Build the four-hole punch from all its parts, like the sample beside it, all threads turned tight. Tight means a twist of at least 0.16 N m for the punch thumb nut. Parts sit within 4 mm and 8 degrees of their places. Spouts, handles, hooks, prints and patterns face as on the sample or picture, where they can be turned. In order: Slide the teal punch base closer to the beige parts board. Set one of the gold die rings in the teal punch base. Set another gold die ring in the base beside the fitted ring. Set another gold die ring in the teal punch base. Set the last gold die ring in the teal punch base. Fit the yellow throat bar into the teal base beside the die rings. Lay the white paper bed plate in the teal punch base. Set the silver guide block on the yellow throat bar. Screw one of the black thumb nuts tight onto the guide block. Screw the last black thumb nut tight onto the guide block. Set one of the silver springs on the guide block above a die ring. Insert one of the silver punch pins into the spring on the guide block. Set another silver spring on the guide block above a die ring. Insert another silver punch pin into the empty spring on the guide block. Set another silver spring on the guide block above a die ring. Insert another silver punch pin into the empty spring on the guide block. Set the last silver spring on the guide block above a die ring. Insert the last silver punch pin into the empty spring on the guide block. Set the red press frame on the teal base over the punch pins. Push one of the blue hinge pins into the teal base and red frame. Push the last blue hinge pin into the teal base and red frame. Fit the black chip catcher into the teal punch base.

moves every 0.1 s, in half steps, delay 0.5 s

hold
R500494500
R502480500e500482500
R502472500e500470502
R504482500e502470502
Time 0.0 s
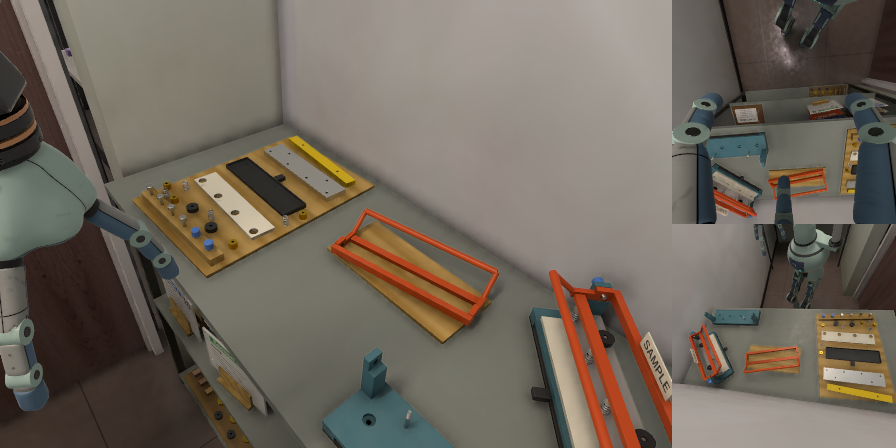C539 R443578315500600500491500600142t500418647i571541647m429541647e363489292

R500500500
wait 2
R498498500
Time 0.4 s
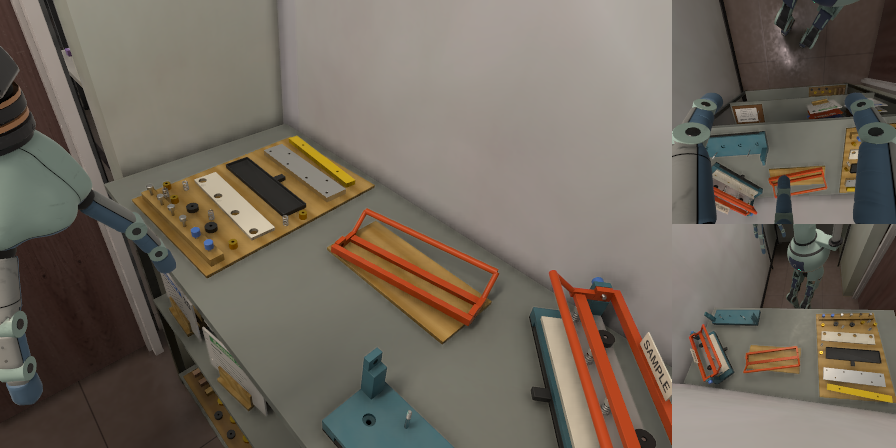C539 R443575315500600500491500600142t500418647i571541647m429541647e363488292

hold
Rt500508500i493496500m507496500
R504502500t500512500i490494500m510494500
R510508497500504500500t500511500i490494500m510494500
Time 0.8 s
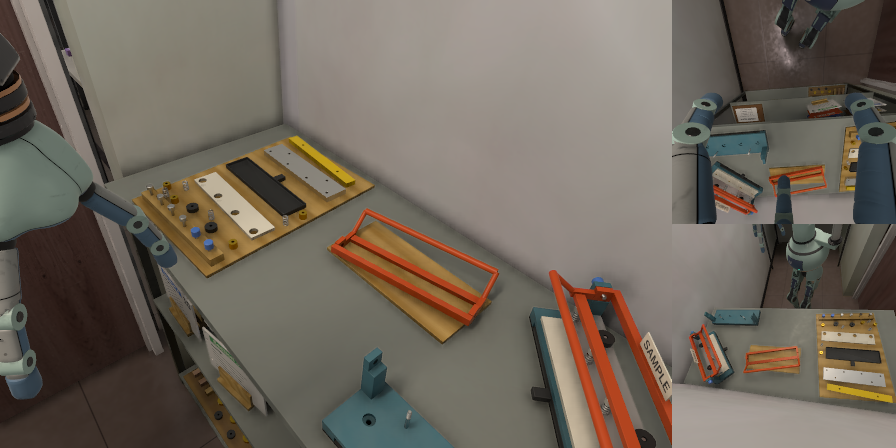C539 R443574315500600500491500600142t500418647i571541647m429541647e363484292

R526518495500510500500t500509499i491495499m509495499
R544530494500514500500t500506500i491495500m509495500
R563544492500520500500t500505500i490495500m510495500
R575552488500524500500t500505500i490494500m510494500
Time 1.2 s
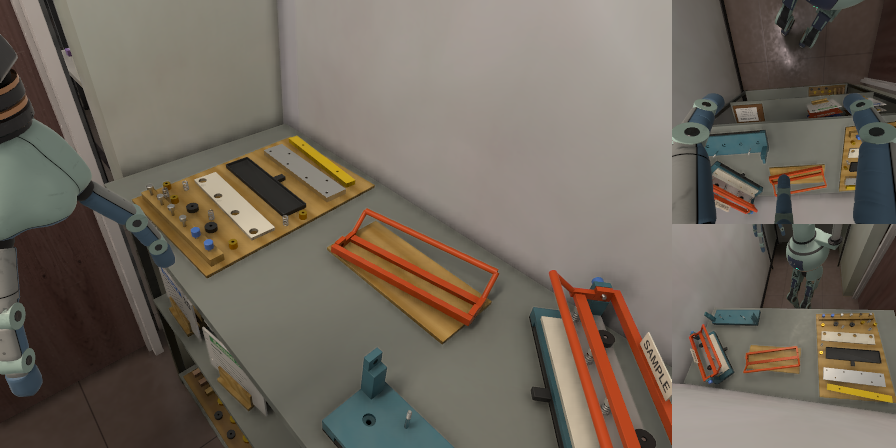C539 R443574315500600500491500600139t500422647i567539647m433539647e363484292

R583558488500526498500t500507500i490494500m510494500
R587560485500526498500t500508500i490494500m510494500
R585560485500528498500t500508500i496498500m504498500
R587562485500528498500t500508500i496498500m504498500
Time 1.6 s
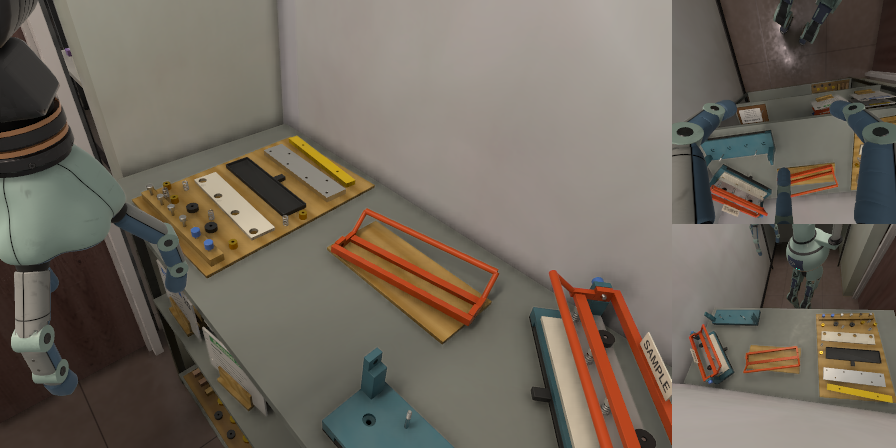C539 R450579314499600500500500600112t500434647i555532647m445532647e370485294

R589562487500528498500t500508500i496498500m504498500
R589562487500528498500t500509500
R587562487500528498500t500503500i491495499m509495499
R585558485500528498500t500501500i499499500m501499500
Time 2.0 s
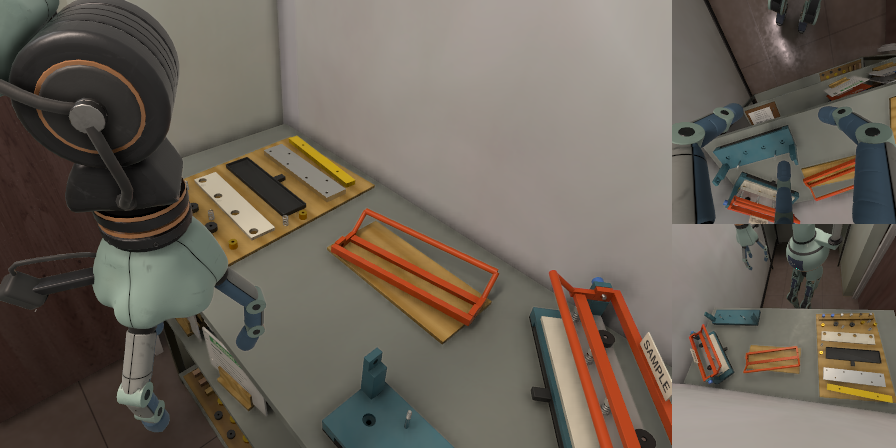C539 R468592311499600500519500598089t500442647i543525647m457525647e389490297

R585560485500528498500t500502500
R585560487500528498500
R587560487500528498500
R585560487500526498500
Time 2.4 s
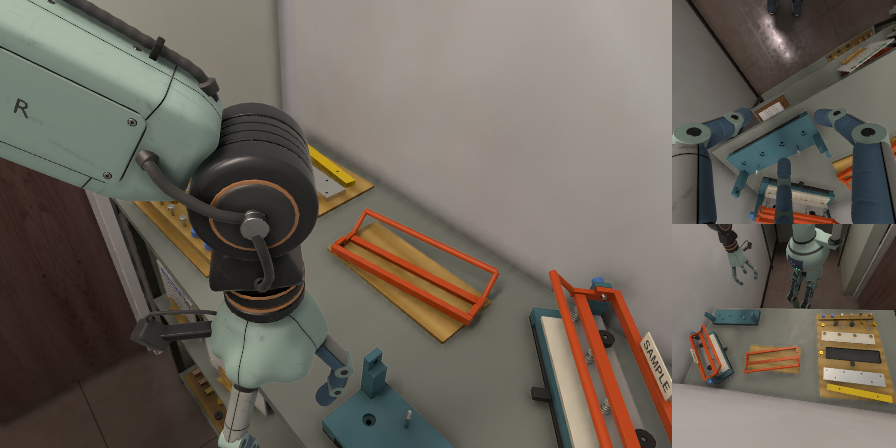C539 R487606308499600500540500592077t500452647i540523647m460523647e409501298

R581558488500526498500
R575552488500524498500
R561542492500520498500
R546530493500514498500
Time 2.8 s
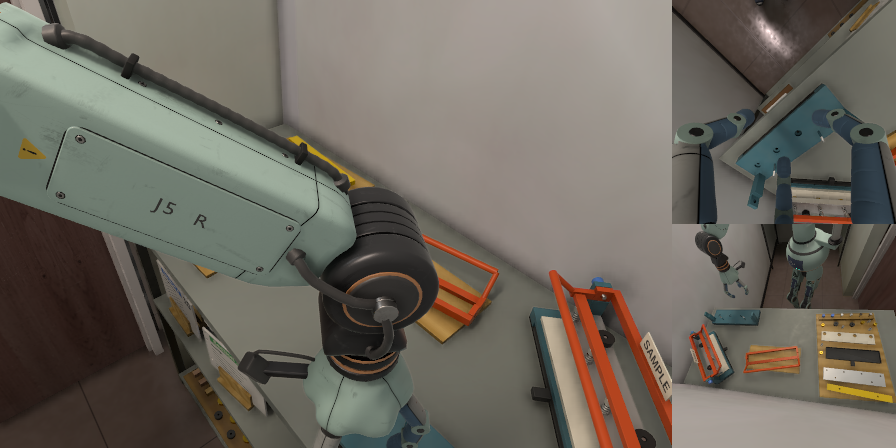C539 R506620305499600500558501581073t500454647i538522647m462522647e426516298

R526516497502508498500
R512508499502504498500
hold
hold
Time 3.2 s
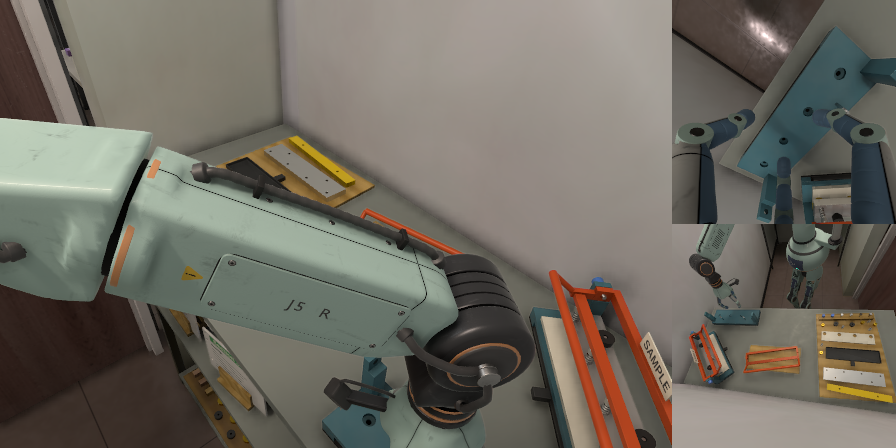C539 R523632302498600500572501569073t500455647i539522647m461522647e440537298

hold
hold
hold
R498506500
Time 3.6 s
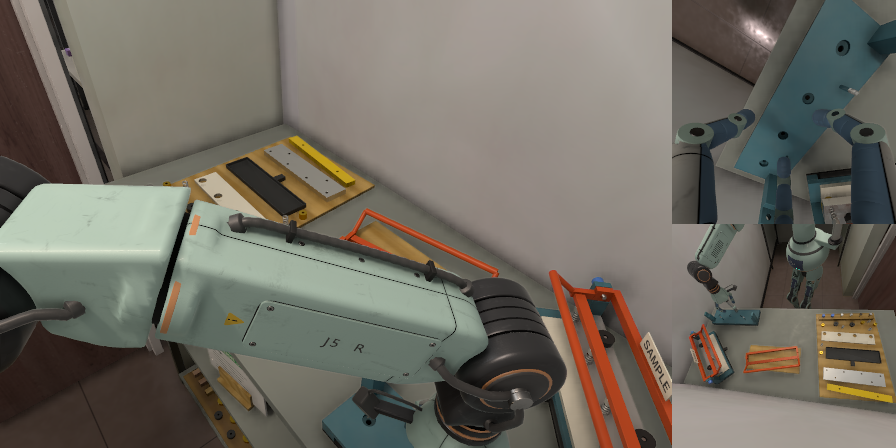C539 R528635301499600501576500565073t500455647i539522647m461522647e445548297

R496516500
R494532501
R494542501498500500500
R496534500
R498518500
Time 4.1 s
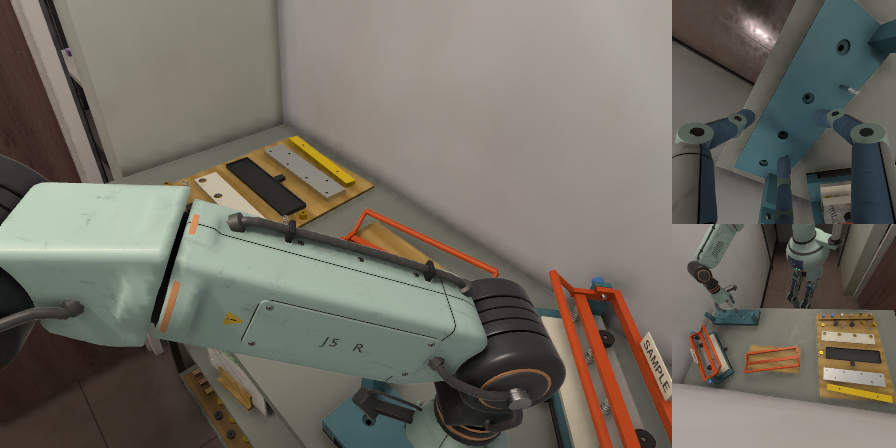C539 R528635301500600501576500565073t500455647i539522647m461522647e445548297

R498506500
R500502500
hold
hold
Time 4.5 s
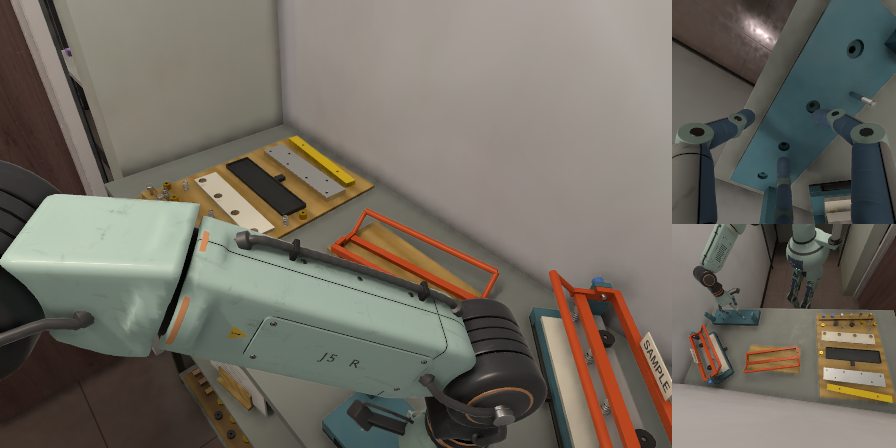C539 R527643302499600500576501565073t500455647i539522647m461522647e445549297

hold
R500502500
R500508500
R500514500502500500500
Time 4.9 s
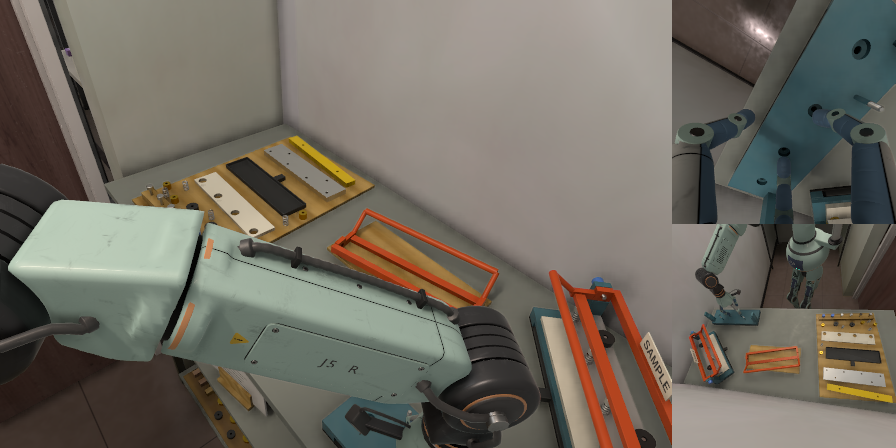C539 R526644302499600500576501565073t500455647i539522647m461522647e445550297

R500518500
R500516500
R500510500
R500504500
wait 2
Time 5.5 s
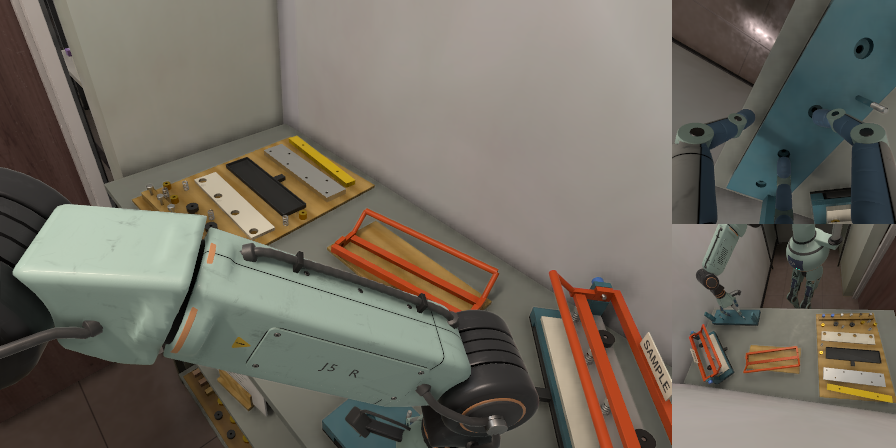C539 R526646302499600500576500565073t500455647i539522647m461522647e446551297

hold
R500502500
R500506500
R500508502
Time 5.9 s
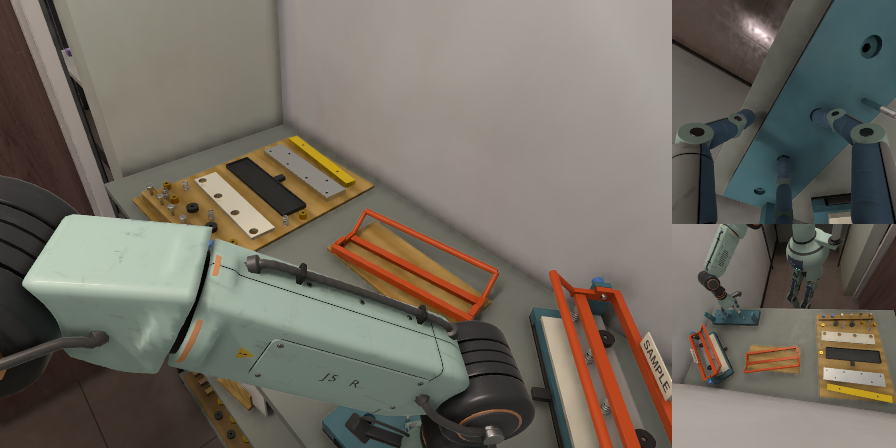C539 R526648302499600501576500565073t500455647i539522647m461522647e446552297

R495506509500502500500
R490508517m499501500
R486508525
R483508530500502502500i505502500
R481506534500504502500i509503501m505502500
R480506536i513504502m507501501
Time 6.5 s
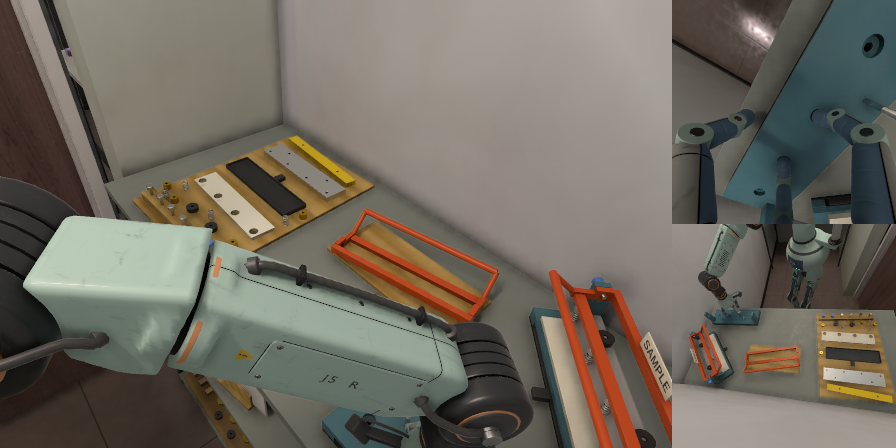C539 R527649302500600501576500565073t500455647i539522647m461522647e446552297

R480506538i515504502m509501501
R480506536502502504500i517505502m510501501
R480506536i518505501m511501500
R480508536500502502500i518505501m511501500
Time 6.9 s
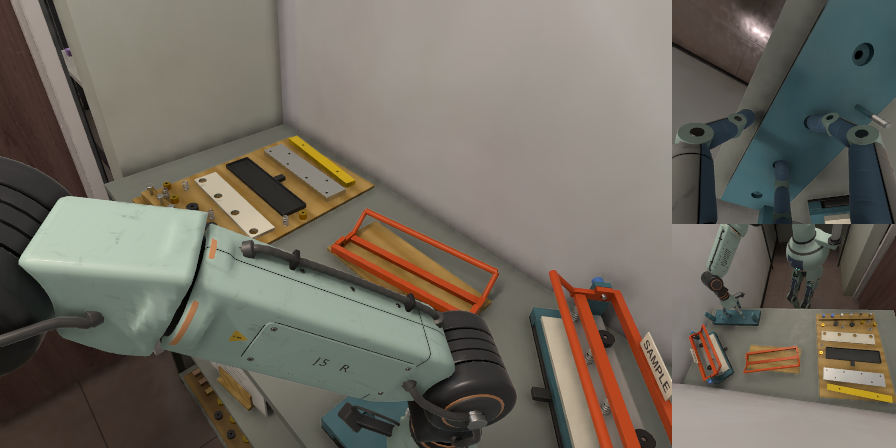C539 R525649305501600500577499563072t500455647i530520645m455522646e445549299

R480508536i519505501
R480508536502502504500i519505501
R480508536i519505500m508500499
R479508534500502504500m508499499
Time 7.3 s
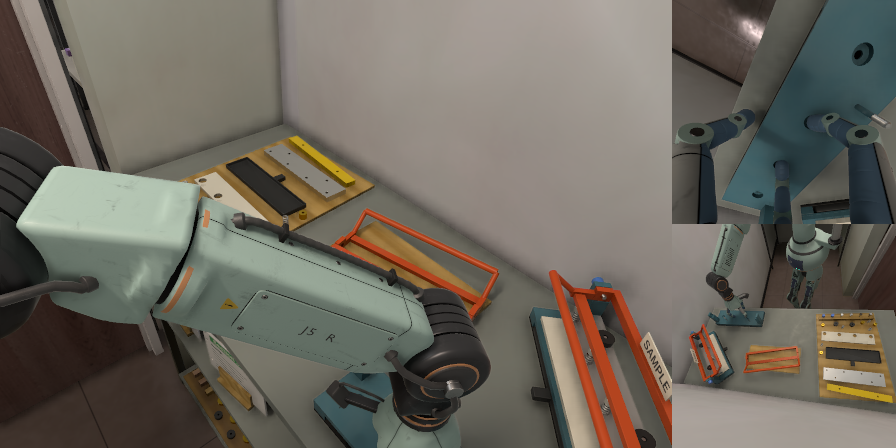C539 R521649311501600500579499561072t500455647i532521646m457523647e444546302

R479508534i518506500
R480506536500502502500m506498500
R482506536500502502500i517506500m505498500
R482506536i517506500m504498500
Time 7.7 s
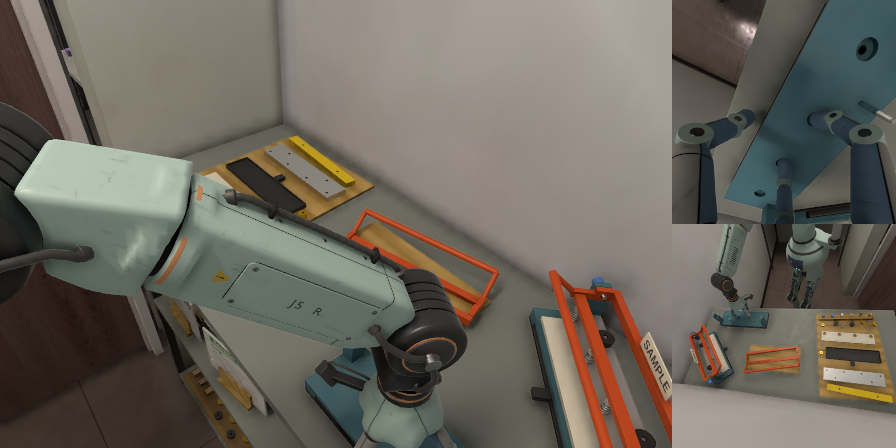C539 R518649318501600500580499559072t500455647i536521646m461524647e442543306

R480508536500502502500m503498500
R479508534m502498500
R479506534500502502500
R482506536m501498500
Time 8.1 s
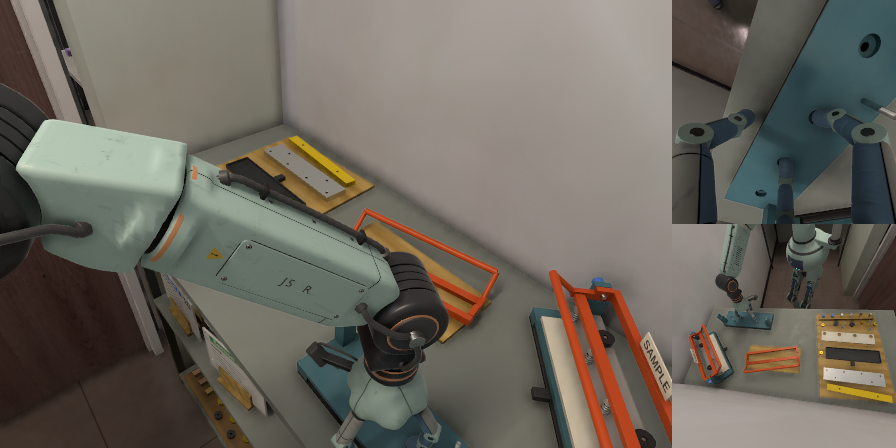C539 R514649324501600500582499558073t500455647i539522646m463524646e440541309

R480506536500502502500m500498500
R479506534
R481506534500502502500i517506501
R481506534m499498501
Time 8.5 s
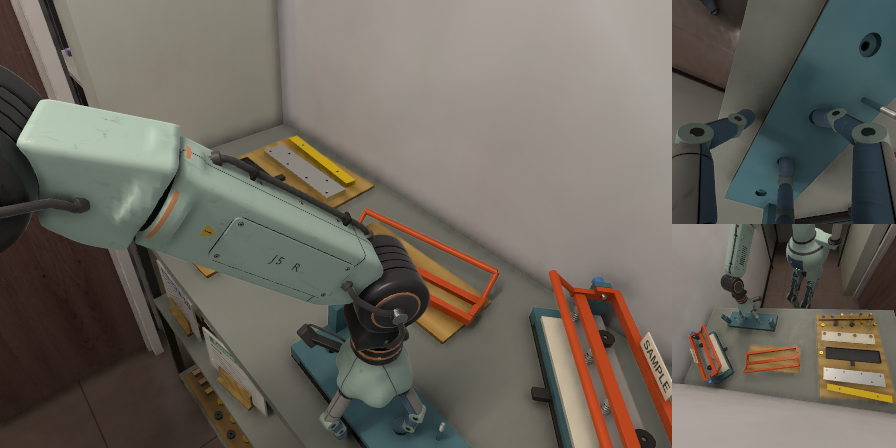C539 R511649330501600500583499556073t500455647i539522646m464523646e439539312

R480506536500502502500i517507501
R480508536500504502500
R480508536m499499500
R480508536500502502500i519507500
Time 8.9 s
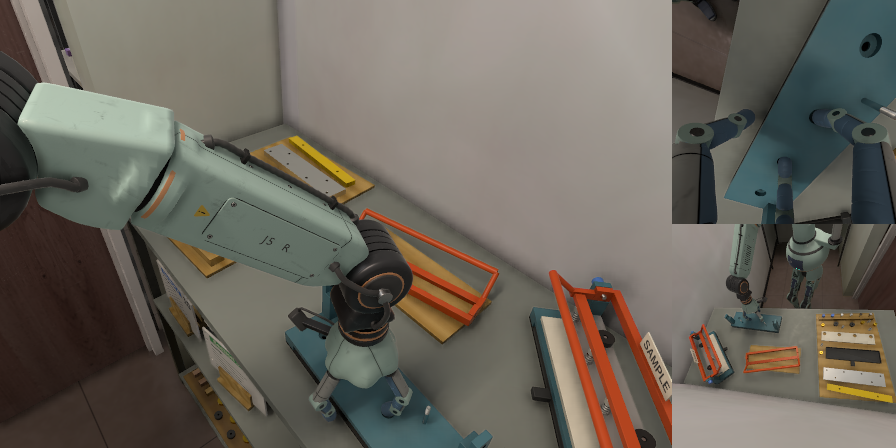C539 R508649336501600500584499555073t500455647i539522646m463523646e437537315

R480508536i520507500
R480508536500502502500m500498500
R479508534498504502500i521506500
R479508534
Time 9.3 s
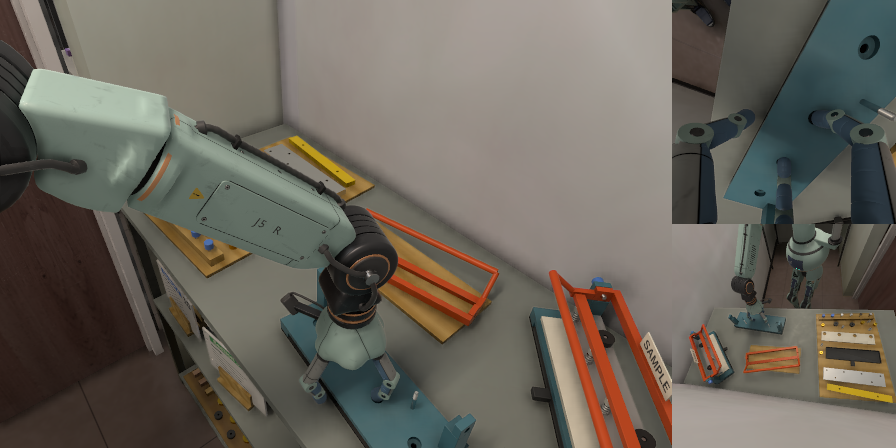C539 R504648342501600501585499552073t500455647i538522647m462523647e436536318

R483508532498502502500
R483508530m496499500
R481508532498502502500i512504500
R481508532498504502500i511503500m495500500
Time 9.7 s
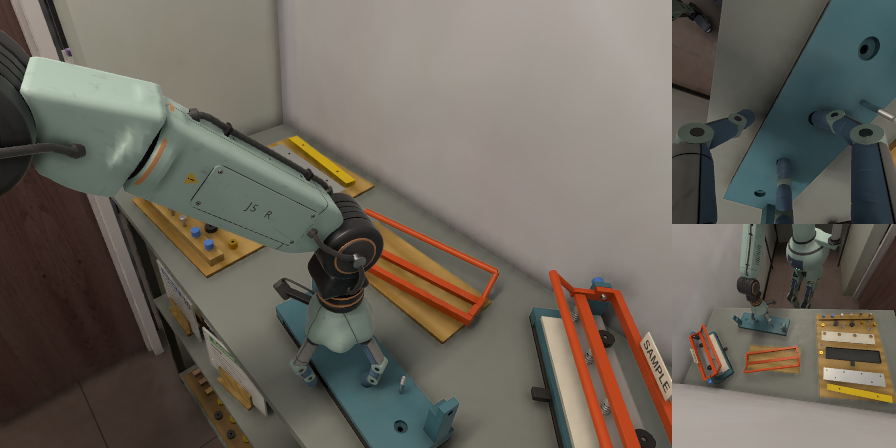C539 R501648348501600501586499551073t500455647i538523647m461523647e434535321

R481508532i510503500m494500500
R481508532498502502500i510502500
R481508530498502500500i509501500m494500500
R481508530498504500500i509501500
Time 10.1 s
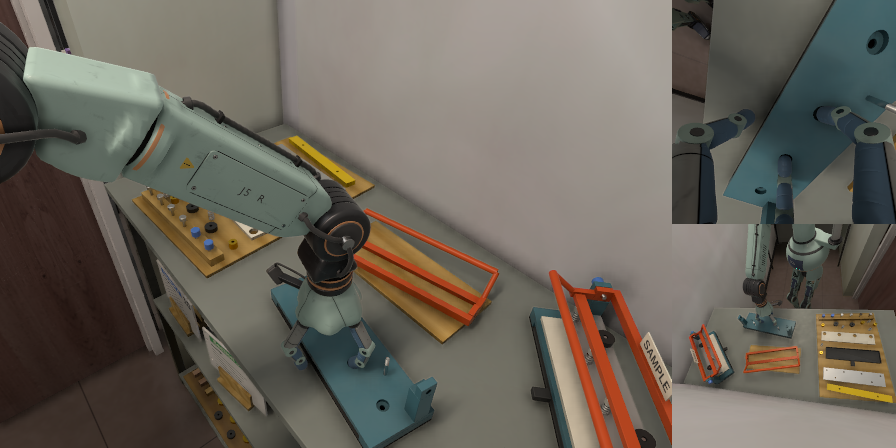C539 R498648355501600501587499549076t500455647i544525647m464522646e433535325

R481508530i509501500m494500501
R485508528498502502500i509501500
R490508519i509500501
R493506511
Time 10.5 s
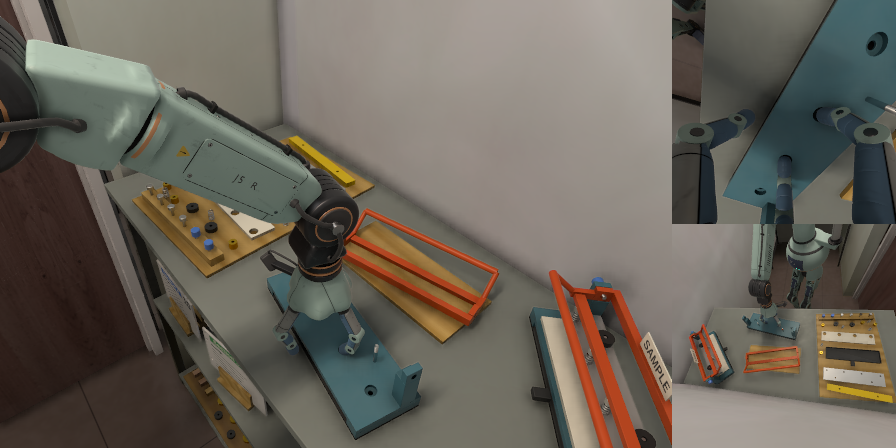C539 R494648361500600501588500547076t500455647i543525647m463522646e431535328

R494504505m496501501
R496498502i510500500
R496486500m497501500
R498476502i509500500m498501500
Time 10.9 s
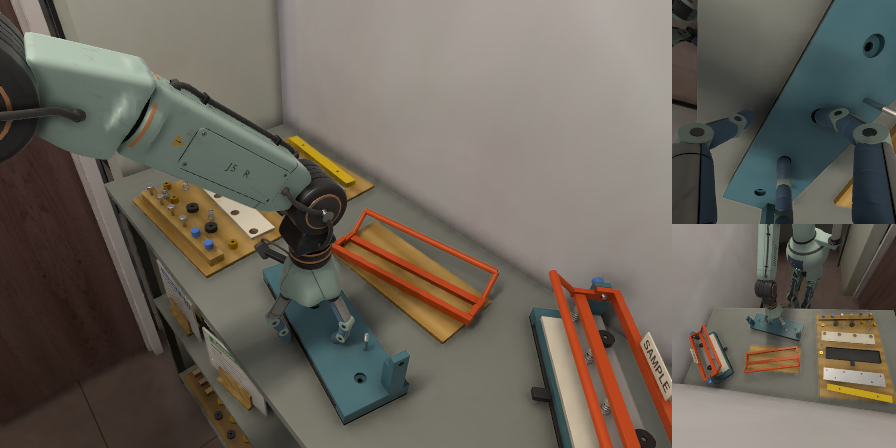C539 R491648367500600501589499545075t500455647i541524647m460522646e430534331

R500478502i504500500m502500500
R500484500i494500500m504500500
Ri491499500
hold
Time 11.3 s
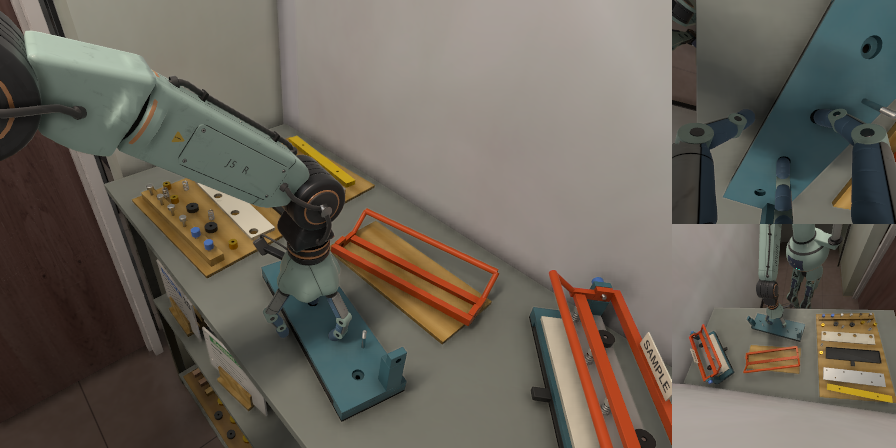C539 R490648368500600501589500545076t500455647i540524647m459522647e429534331

hold
R500500500
hold
hold
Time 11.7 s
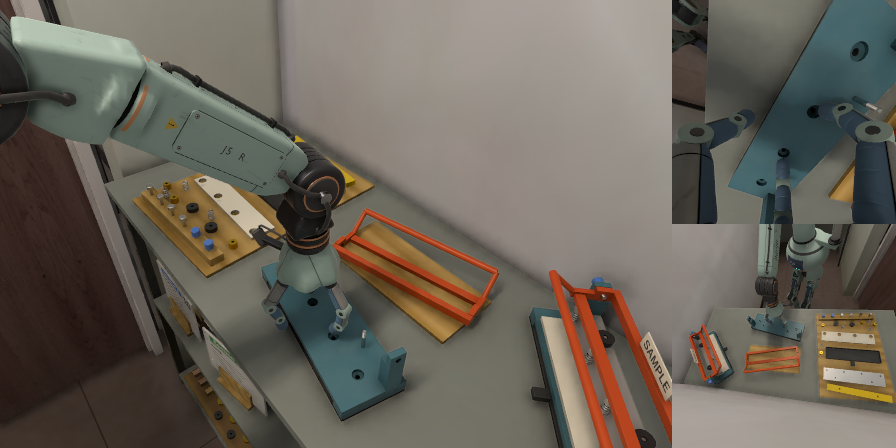C539 R490644368500600500589500545081t500455647i547523647m458523647e428532331

R498498502t500512500i489494500m511494500
R495496507500502500500
R484490520500508500500t500512499i489494499m511494499
R473482533500512500500t500513499i488493499m512493499
R461474548500516500500t500504499i495497498m505497498
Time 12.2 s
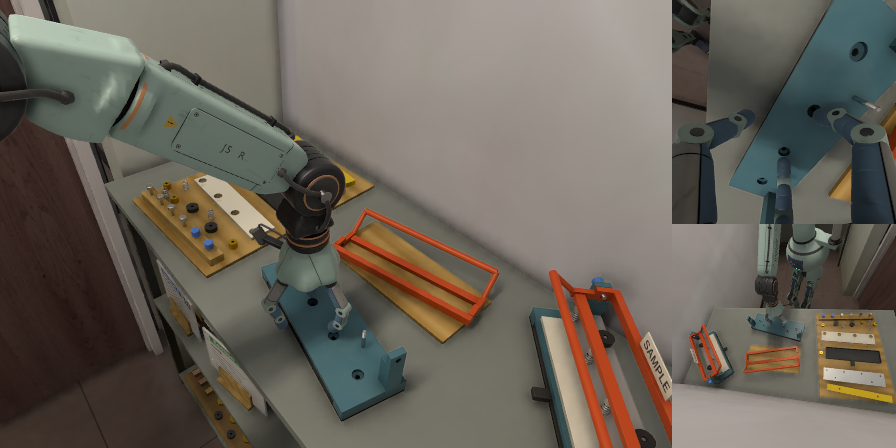C539 R490643368499600500589500545075t500455647i540523647m460523647e428532331

R452470561500520500500t500513496i483490493m517490493
R445474572500522500500t500504500i496498500m504498500
R441480574500524500500t500502502m501499502
R438488579500526500500t500499502i502502503m497501503
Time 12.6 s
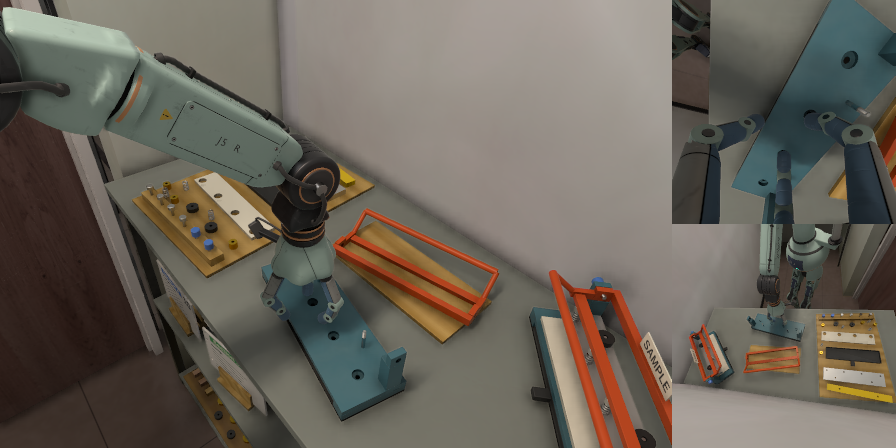C539 R488642371499600500591500542050t500467646i529517647m471517647e427531331

R438496579500524500500t500508497i489494495m511494495
R439502576500524500500t500501500i500500501m501500500
R440504578500524502500t500509497i490494496m510494496
R439508576502524502500t500496502i506503503m494503503
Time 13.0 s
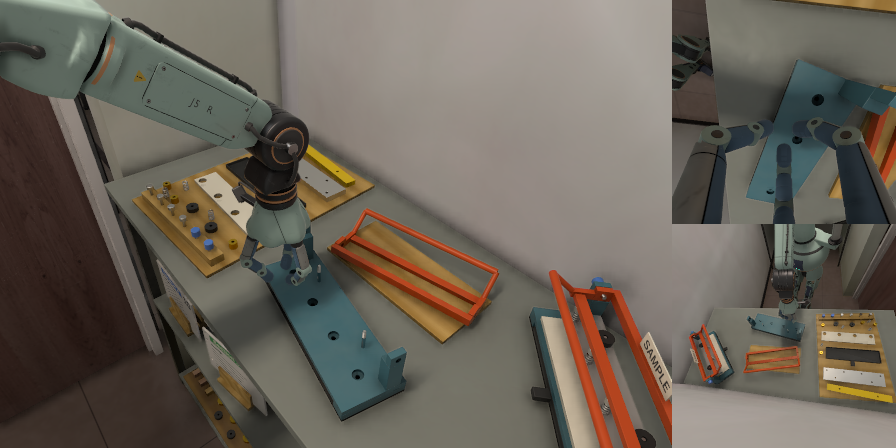C539 R477636385500600500596500527026t500478645i518510644m482510644e421527337

R443512572502522500500
R455510557500516500500
R466508542500512500500t500498501i503502501m497502501
R480504524502508500500
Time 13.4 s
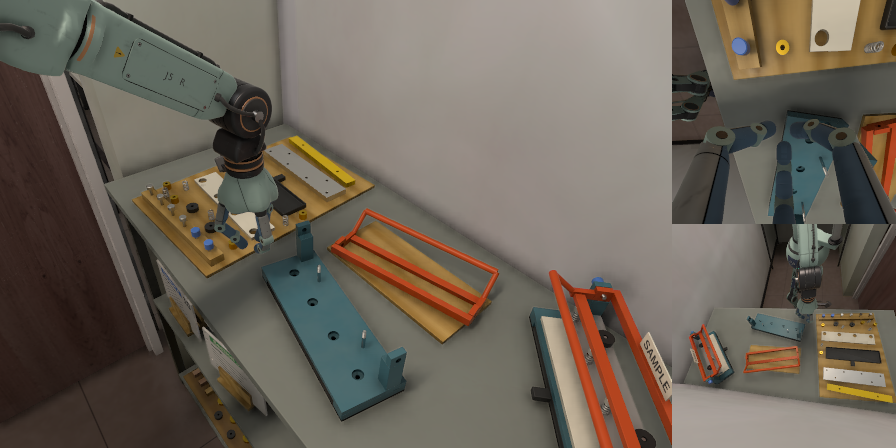C539 R463635402500600499600500509020t500480645i515509644m485509644e414527345

R491502511
R496502504
hold
hold
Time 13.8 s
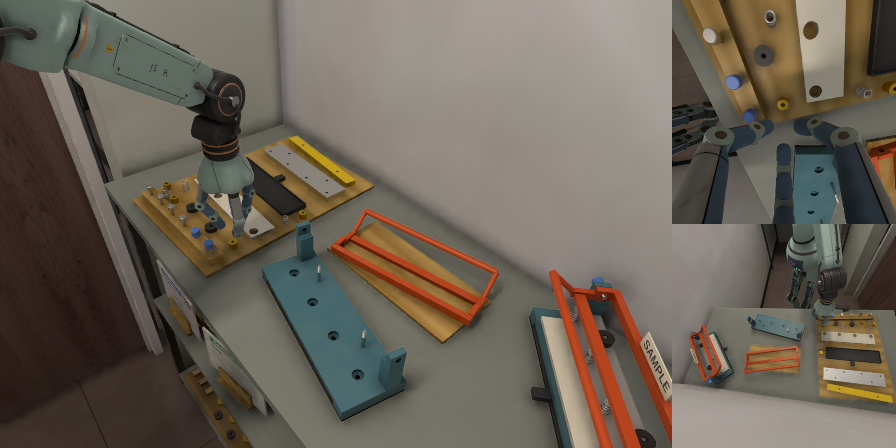C539 R452637416500600499600500494028t500478646i519511646m481511646e408531354

hold
hold
R502504500
R502512500500502500500
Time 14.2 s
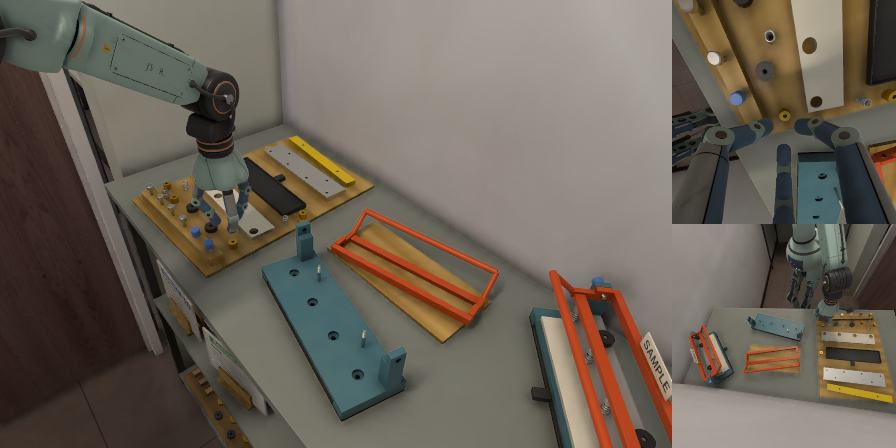C539 R450638419500600500600500491029t500477647i519511646m481511646e407532356

R502524500
R502534500
R502534502498500502500
R502532502
R500520500500500500500
R500510498
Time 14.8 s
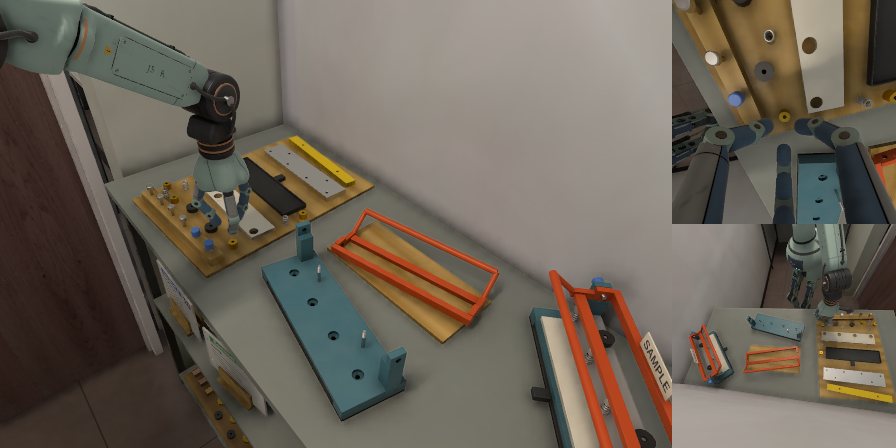C539 R450639419500600500600500491029t500477647i519511646m481511646e407532356

hold
hold
hold
hold
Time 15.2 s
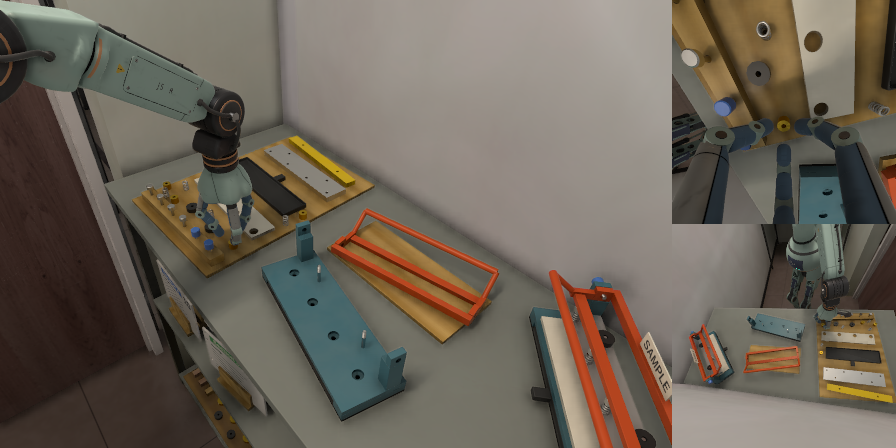C539 R451646419499600499600501490029t500477647i519511646m481511646e409537358

hold
R500502500
R500506500
R500512500
R500514500
R500512500
R500508500
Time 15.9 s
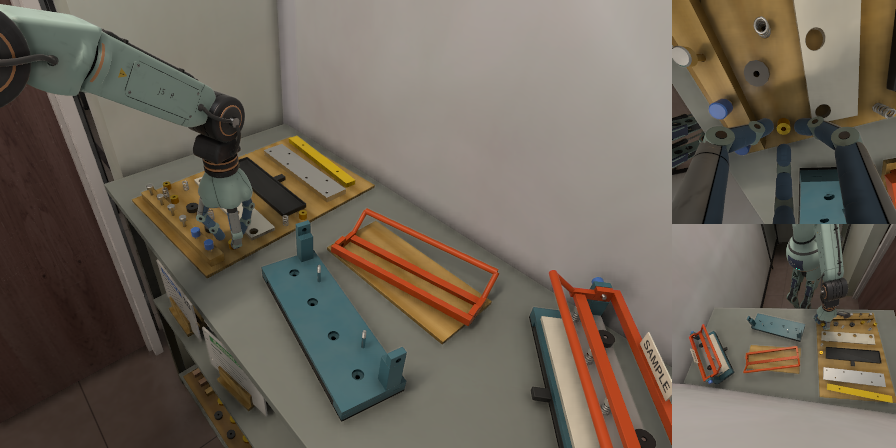C539 R451647419499600500600501490029t500477647i519511646m481511646e409538358

hold
hold
Rt500505500i496498500m504498500
hold
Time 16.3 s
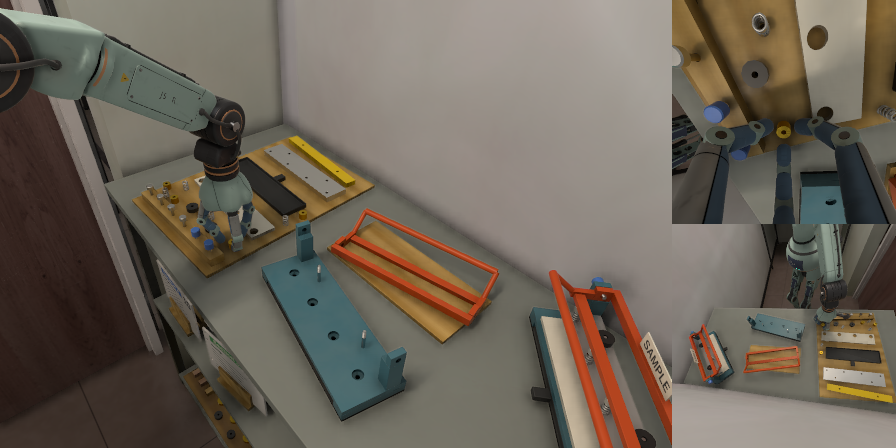C539 R451649419499600500600501490029t500477647i519511646m481511646e409539358

Rt500505500i496498500m504498500
Rt500505500i496497500m504498500
Rt500505500i496497500m504498500
Rt500505500i496497500m504498500
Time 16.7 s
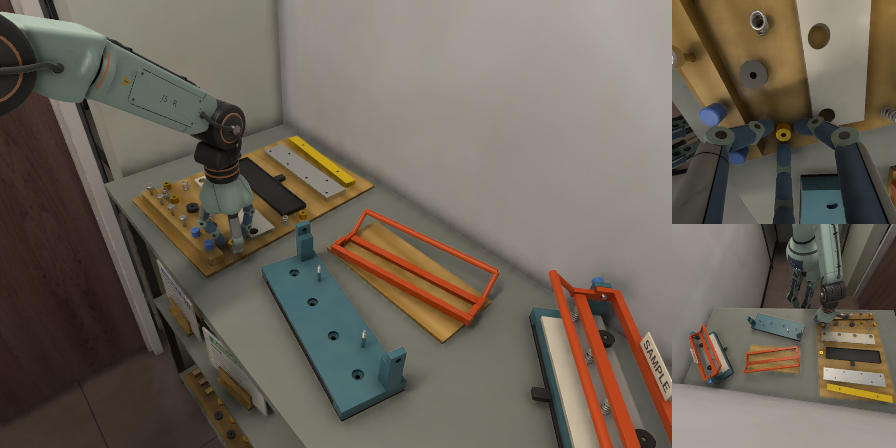C539 R451650419499600500600501490028t500478647i519511646m481511646e410540359

Rt500506500i496498500m504497500
Rt500503498i496498498m503498498
Rt500506496i491495495m508495495
Rt500509494i487492492m513492492
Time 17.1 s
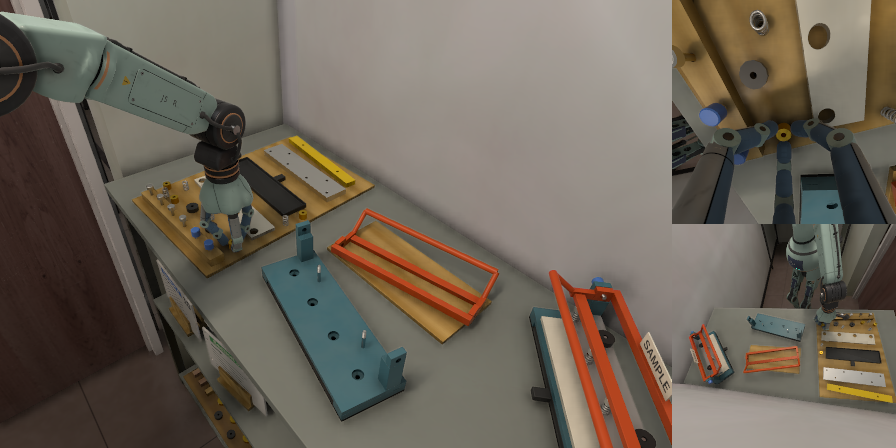C539 R451650419499600500600501490017t500484647i515508647m485509647e410539359

Rm512493493
hold
Rm511494494
hold
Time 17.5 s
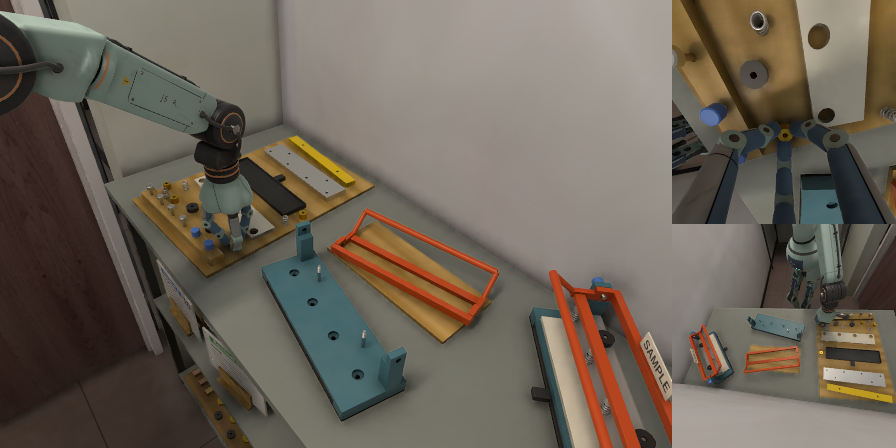C539 R451650419499600500600501490013t500487647i513508647m487508647e410539359

hold
R500498500
R500494500
R500486500
R504478496
R512470483
R525466467
